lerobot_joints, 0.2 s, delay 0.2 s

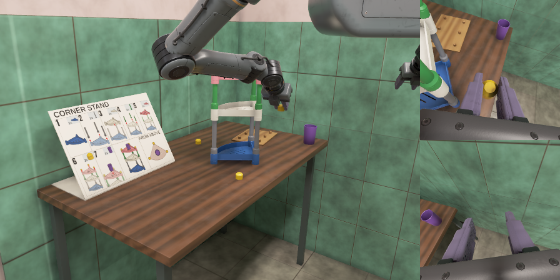R joints 83 75 -114 111 -13 -45 -67, 563 -432 1039, 76 -20 -62, -26 -97 0, 48. L joints 37 40 -69 106 -15 -41 -115, 538 53 970, 65 -40 -64, -53 -85 0, 25. Torso joints 623. Base. Camera -702 424 1245, 95 -8 -31, -8 -100 1
{"right_j1.pos": 82.9, "right_j2.pos": 74.9, "right_j3.pos": -114.1, "right_j4.pos": 110.9, "right_j5.pos": -13.4, "right_j6.pos": -44.9, "right_j7.pos": -66.8, "right_grip.pos": 51, "left_j1.pos": 37.1, "left_j2.pos": 39.6, "left_j3.pos": -69.1, "left_j4.pos": 105.7, "left_j5.pos": -14.6, "left_j6.pos": -41.3, "left_j7.pos": -114.6, "left_grip.pos": 26, "t1.pos": 622.5, "forward.pos": 0.0, "left.pos": 0.0, "turn_left.pos": 0.0}

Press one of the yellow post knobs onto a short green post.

{"right_j1.pos": 82.9, "right_j2.pos": 74.8, "right_j3.pos": -114.1, "right_j4.pos": 110.9, "right_j5.pos": -13.4, "right_j6.pos": -45.0, "right_j7.pos": -66.7, "right_grip.pos": 51, "left_j1.pos": 42.8, "left_j2.pos": 40.3, "left_j3.pos": -59.2, "left_j4.pos": 114.8, "left_j5.pos": -37.9, "left_j6.pos": -49.2, "left_j7.pos": -95.2, "left_grip.pos": 1, "t1.pos": 622.5, "forward.pos": 0.0, "left.pos": 0.0, "turn_left.pos": 0.0}
